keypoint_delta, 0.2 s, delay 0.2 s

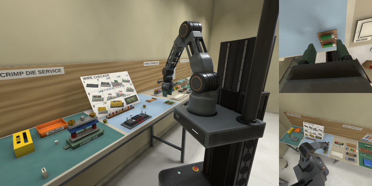R 222 292 1016, 0 100 0, 69 0 72, 61. Base. Camera 366, -1 26 97, 100 3 0

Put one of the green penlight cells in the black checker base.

R504518507502500499499500502
